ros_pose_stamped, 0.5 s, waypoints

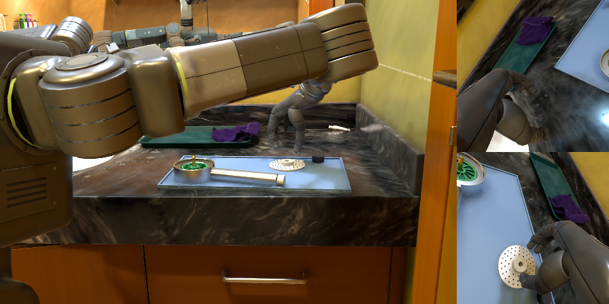R 623 -284 57, 0 0 -100, 43 90 0, 42, tips 15 19 124, 24 76 125, 6 76 125, -10 40 66, -21 39 60. L 493 74 119, 0 0 -100, -98 18 0, 60, tips 15 -9 124, 24 -84 125, 7 -84 125, -10 -40 66, -21 -39 60. Base. Camera -316 -556 322, 88 40 -27, 40 -92 -4
right_pose: {position: {x: 0.6232, y: -0.2841, z: 0.0567}, orientation: {x: 0.218, y: 0.976, z: -0.001, w: 0.002}}
right_gripper: {position: 0.0419}
right_thumb: {thumb_x: 0.0150, thumb_y: 0.0186, thumb_z: 0.1242}
right_index: {index_x: 0.0238, index_y: 0.0755, index_z: 0.1254}
right_middle: {middle_x: 0.0064, middle_y: 0.0755, middle_z: 0.1253}
right_ring: {ring_x: -0.0096, ring_y: 0.0401, ring_z: 0.0664}
right_little: {little_x: -0.0214, little_y: 0.0391, little_z: 0.0599}
left_pose: {position: {x: 0.4932, y: 0.0739, z: 0.1191}, orientation: {x: 0.642, y: -0.767, z: 0.000, w: 0.002}}
left_gripper: {position: 0.0599}
left_thumb: {thumb_x: 0.0149, thumb_y: -0.0092, thumb_z: 0.1244}
left_index: {index_x: 0.0238, index_y: -0.0839, index_z: 0.1252}
left_middle: {middle_x: 0.0066, middle_y: -0.0842, middle_z: 0.1252}
left_ring: {ring_x: -0.0100, ring_y: -0.0397, ring_z: 0.0660}
left_little: {little_x: -0.0211, little_y: -0.0389, little_z: 0.0596}
base: {forward: 0.0000, left: 0.0000, turn_left: 0.000}

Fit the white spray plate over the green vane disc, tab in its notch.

right_pose: {position: {x: 0.6235, y: -0.2839, z: 0.0319}, orientation: {x: 0.218, y: 0.976, z: -0.001, w: 0.002}}
right_gripper: {position: 0.0422}
right_thumb: {thumb_x: 0.0148, thumb_y: 0.0183, thumb_z: 0.1243}
right_index: {index_x: 0.0238, index_y: 0.0757, index_z: 0.1255}
right_middle: {middle_x: 0.0063, middle_y: 0.0757, middle_z: 0.1253}
right_ring: {ring_x: -0.0096, ring_y: 0.0401, ring_z: 0.0665}
right_little: {little_x: -0.0213, little_y: 0.0391, little_z: 0.0600}
left_pose: {position: {x: 0.4931, y: 0.0738, z: 0.1192}, orientation: {x: 0.642, y: -0.767, z: 0.000, w: 0.002}}
left_gripper: {position: 0.0604}
left_thumb: {thumb_x: 0.0147, thumb_y: -0.0093, thumb_z: 0.1245}
left_index: {index_x: 0.0238, index_y: -0.0841, index_z: 0.1252}
left_middle: {middle_x: 0.0066, middle_y: -0.0836, middle_z: 0.1253}
left_little: {little_x: -0.0208, little_y: -0.0390, little_z: 0.0597}
base: {forward: 0.0001, left: 0.0001, turn_left: 0.000}
